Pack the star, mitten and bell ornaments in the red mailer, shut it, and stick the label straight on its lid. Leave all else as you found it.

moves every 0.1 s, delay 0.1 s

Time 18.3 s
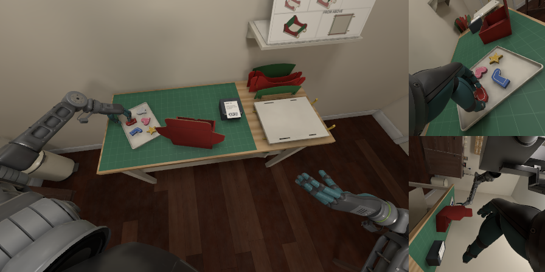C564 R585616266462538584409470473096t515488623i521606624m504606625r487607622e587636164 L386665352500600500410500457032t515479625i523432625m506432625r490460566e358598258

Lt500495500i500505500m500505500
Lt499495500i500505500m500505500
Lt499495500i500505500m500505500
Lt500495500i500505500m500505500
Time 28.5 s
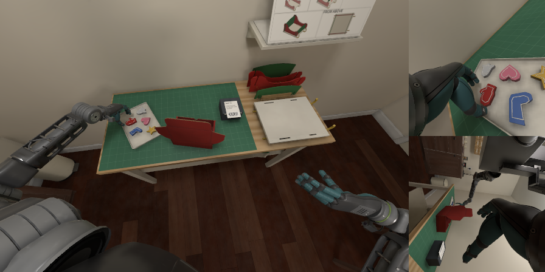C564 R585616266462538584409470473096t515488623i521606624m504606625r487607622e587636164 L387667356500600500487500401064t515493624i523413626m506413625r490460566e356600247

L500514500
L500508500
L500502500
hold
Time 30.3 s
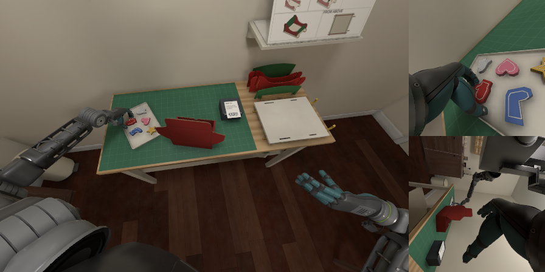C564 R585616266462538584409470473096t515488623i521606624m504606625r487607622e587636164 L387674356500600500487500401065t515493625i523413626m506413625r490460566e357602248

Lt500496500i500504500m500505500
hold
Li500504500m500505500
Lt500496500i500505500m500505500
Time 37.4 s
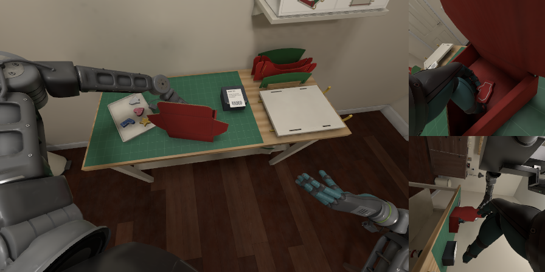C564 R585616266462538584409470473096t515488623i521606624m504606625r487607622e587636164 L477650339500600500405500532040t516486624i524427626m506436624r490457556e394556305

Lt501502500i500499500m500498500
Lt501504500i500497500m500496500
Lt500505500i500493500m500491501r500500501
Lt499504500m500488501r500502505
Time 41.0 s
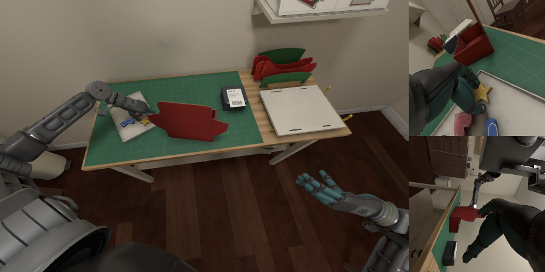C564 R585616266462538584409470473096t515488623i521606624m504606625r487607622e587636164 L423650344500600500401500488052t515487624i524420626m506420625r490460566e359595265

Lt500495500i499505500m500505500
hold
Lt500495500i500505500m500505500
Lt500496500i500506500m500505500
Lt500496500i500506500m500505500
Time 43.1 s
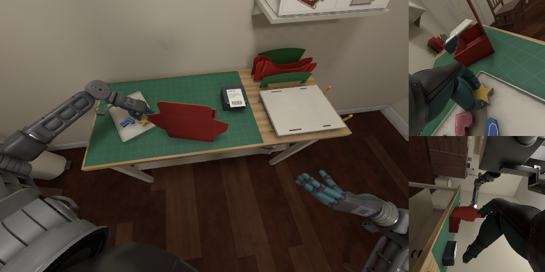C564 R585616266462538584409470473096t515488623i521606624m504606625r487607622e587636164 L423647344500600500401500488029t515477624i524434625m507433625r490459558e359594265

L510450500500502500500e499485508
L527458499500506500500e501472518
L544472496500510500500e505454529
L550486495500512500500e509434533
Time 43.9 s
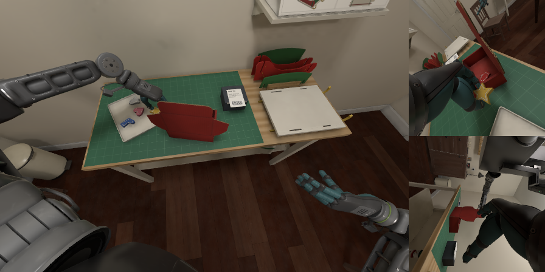C564 R585616266462538584409470473096t515488623i521606624m504606625r487607622e587636164 L450626341499600500401499510029t515477624i524434625m507433625r490458556e367559283

L558501495500514499500
L550501495500512499500
L538501496501509499500
L523500497501505499500
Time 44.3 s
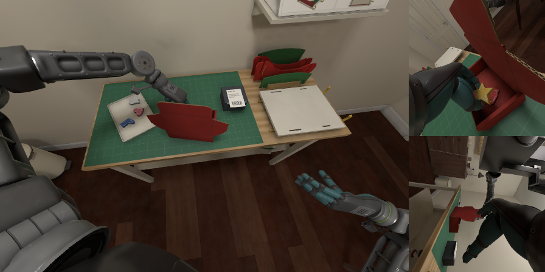C564 R585616266462538584409470473096t515488623i521606624m504606625r487607622e587636164 L473627339499600500404499529029t515477624i524434625m507433625r490458556e386547297

L510500499
hold
hold
L499501500
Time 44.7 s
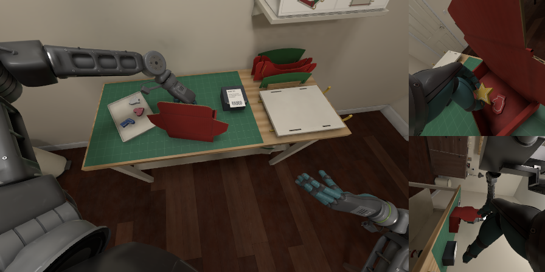C564 R585616266462538584409470473096t515488623i521606624m504606625r487607622e587636164 L479627338500600500406500533029t515477624i524434625m507433625r490458556e390546300

L499511500
L499522500
L499531501t502491498r500499499
L500534501
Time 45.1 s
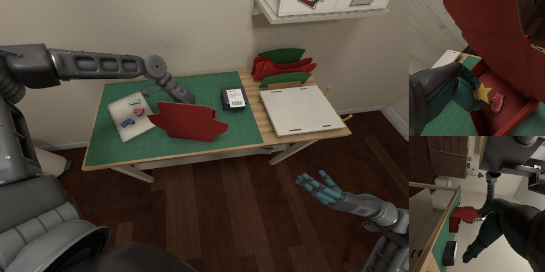C564 R585616266462538584409470473096t515488623i521606624m504606625r487607622e587636164 L479631338500600500406500533029t515477624i524434625m507433625r490458556e391548301

L500530500
L500523500
L500517500e506504504
L500513500
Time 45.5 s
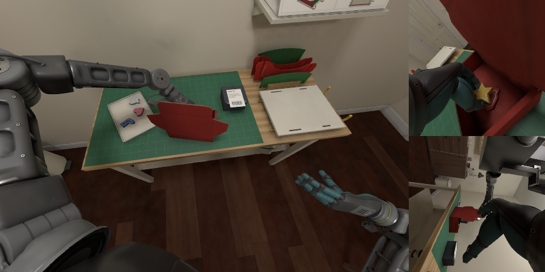C564 R585616266462538584409470473096t515488623i521606624m504606625r487607622e587636164 L479644338500600500405500533028t516477624i524434625m507433625r490457556e393553304

L500508500
Lt500491499m499505499
hold
hold
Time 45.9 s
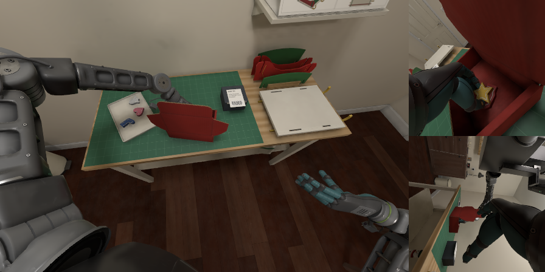C564 R585616266462538584409470473096t515488623i521606624m504606625r487607622e587636164 L479647338500600500405500533029t516477624i524434625m507433625r490457556e395554305

Lt500495499i500502500m500502499
Lt500500499i501500500m501500500
Lt500502500i500498500m500498500
Lt500504500i500496500m500496500
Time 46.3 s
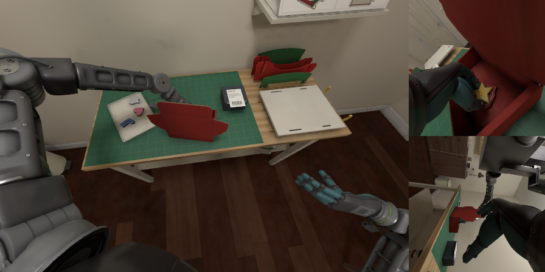C564 R585616266462538584409470473096t515488623i521606624m504606625r487607622e587636164 L479647338500600500405500533030t516478624i524434626m507432626r490457556e395554305

Lt500505500i500491500m500493500r500501502
Lm500494500r500501505
Lt500501500r500501505
Li500499500r500501505
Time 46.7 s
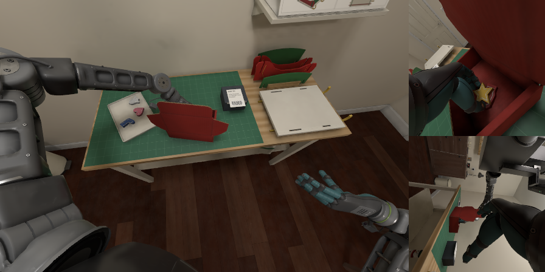C564 R585616266462538584409470473096t515488623i521606624m504606625r487607622e587636164 L479647338500600500405500533042t516483624i524426626m507426626r490458558e395554305

L500492500t499499500r500501505
L500478500r500501505
L497463502500499500500
L490453504500495500500
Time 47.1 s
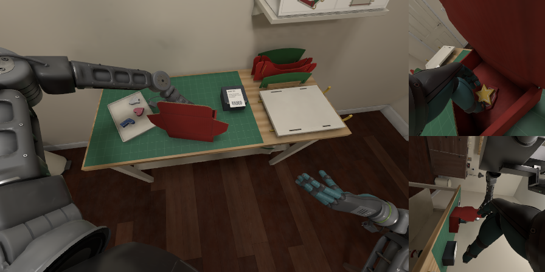C564 R585616266462538584409470473096t515488623i521606624m504606625r487607622e587636164 L479643338500600500405500533042t515482624i524425626m507424626r490459564e393552304

L477459511499488500500
L459478518499479500500e467496476
L447493524499473500500
L444498525500471500500
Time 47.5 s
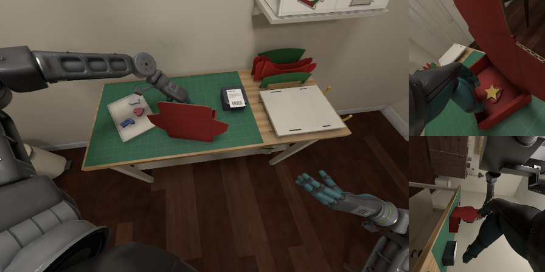C564 R585616266462538584409470472096t515488623i521606624m504606625r487607622e587636164 L469628343500600500401500516042t515482624i524425626m507424626r490459566e383547295

L444500526500471500500
L444499526500471500500
L450499523500473500500e472533473
L461500518500479500500e478553479
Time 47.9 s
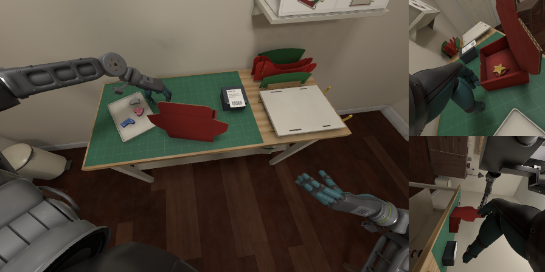C564 R585616266462538584409470473096t515488623i521606624m504606625r487607622e587636164 L445627354500600500404500473042t515482624i524425626m507424626r490459566e367556283

L468501516500483501500e486563483
L467501516500482501500
L456500520500477501500
L447498524500473501500
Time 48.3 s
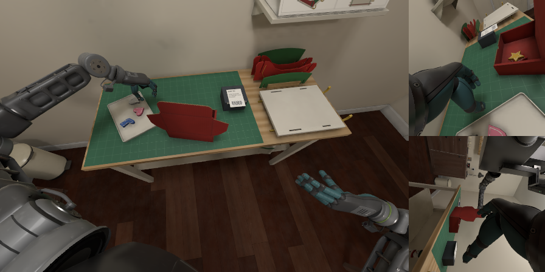C564 R585616266462538584409470473096t515488623i521606624m504606625r487607622e587636164 L430627362501600500416500446042t515482624i524425626m507424626r490459566e361579275

L444499525500472501500
L447499524500473500500
L457499520500477500500
L468499515500483501500
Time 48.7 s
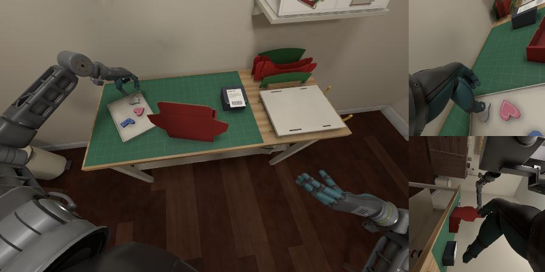C564 R585616266462538584409470473096t515488623i521606624m504606625r487607622e587636164 L408626372501600500444500417042t515482624i524425626m507424626r490459566e360589270

L483499509501491501500
hold
L500500500
hold
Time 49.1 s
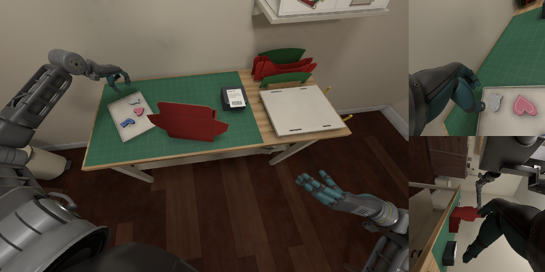C564 R585616266462538584409470473096t515488623i521606624m504606625r487607622e587636164 L399626376500600500458500409042t515482624i524425626m507424626r490459566e360589270

hold
hold
L500505500t500511500i500488500m500488500e499496500
L500510500500499500500t500514500i500486500m500486500
L499514500
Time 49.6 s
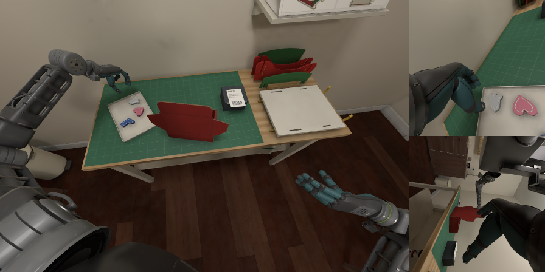C564 R585616266462538584409470473096t515488623i521606624m504606625r487607622e587636164 L399627376500600500458500409047t515484624i524422626m507422626r490459566e360589270

L500517500500499500500
L500520500500498500500
L500522501500498500500
L499522501
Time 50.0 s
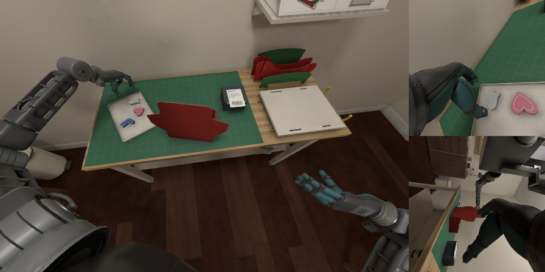C564 R585616266462538584409470473096t515488623i521606624m504606625r487607622e587636164 L399634376500600500460500408070t515496624i524411626m507411626r490459566e360590269

L500521500500499500500
L500518500
L500515500
L500511500
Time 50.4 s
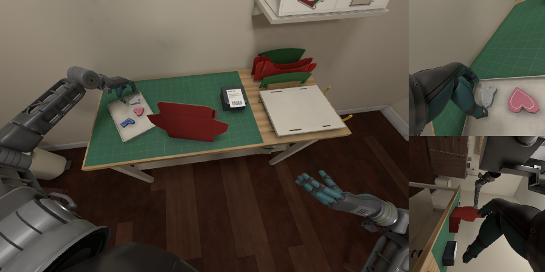C564 R585616266462538584409470473096t515488623i521606624m504606625r487607622e587636164 L399643376500600500461500408070t515496624i524411626m507411626r490459566e360592269

L500509500e500498501
L500508500
L500508500
L500507500
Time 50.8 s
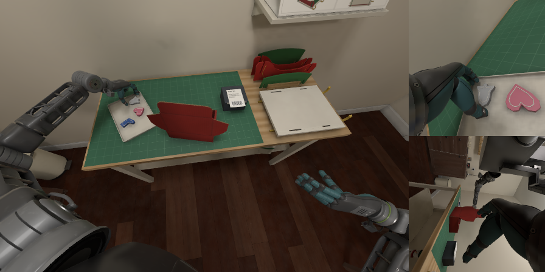C564 R585616266462538584409470473096t515488623i521606624m504606625r487607622e587636164 L399647376500600500461500408070t515496624i524411626m507411626r490459566e360592269

L500506500
L500504500
hold
hold
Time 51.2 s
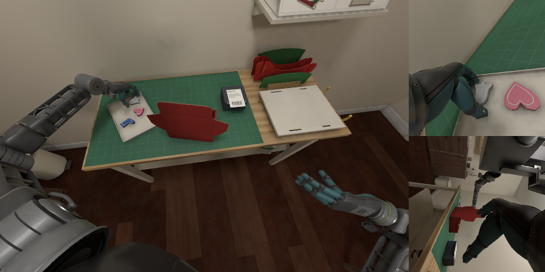C564 R585616266462538584409470473096t515488623i521606624m504606625r487607622e587636164 L399650376500600500461500408070t515496624i524411626m507411626r490459566e361592269

Lt500493500i500504500m500505500
hold
Li500504500m500505500
Lt500495500i500504500m500505500
Lt500496500i500504500m500505500
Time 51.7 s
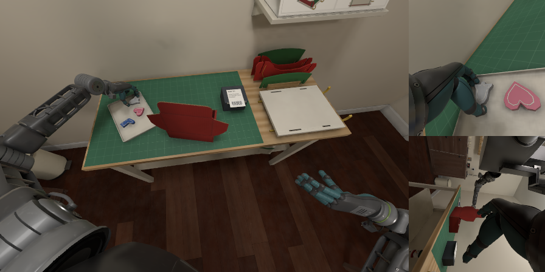C564 R585616266462538584409470473096t515488623i521606624m504606625r487607622e587636164 L399650376500600500461500408060t515490624i524415626m507415626r490459566e361593269

Lt500496500i500504500m500505500
Lt500496500i500505500m500506500
Lt500496500i500505500m500506500
Lt500501500i499500500m500506500
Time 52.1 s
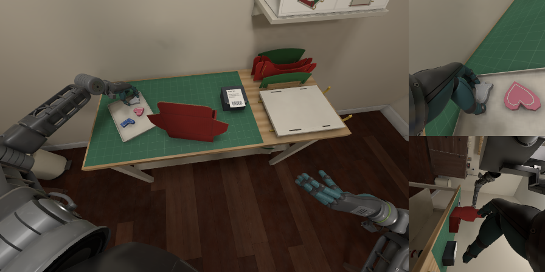C564 R585616266462538584409470473096t515488623i521606624m504606625r487607622e587636164 L399650376500600500461500408050t515486624i524419626m507422626r490459566e361592269

Lm500506500
Lm500506500
Lm500506499
Lm500506499
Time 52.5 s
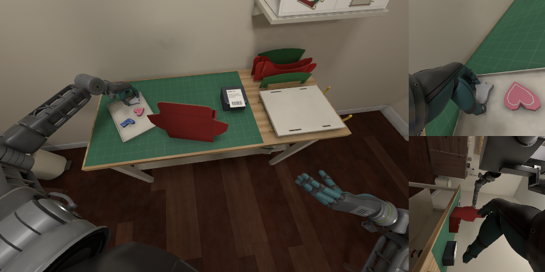C564 R585616266462538584409470473096t515488623i521606624m504606625r487607622e587636164 L399650376500600500461500408048t515487624i523419626m507429626r490459566e361592269

Lm500506500
Lm500505500
Lm500505500
Lm500505500
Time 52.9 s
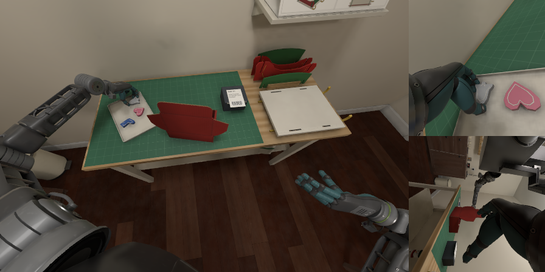C564 R585616266462538584409470473096t515488623i521606624m504606625r487607622e587636164 L399650376500600500461500408045t515487624i523419626m506436625r490459566e361592269

Lm500505500
Lm500505500
Lm500506500
Lm500506500
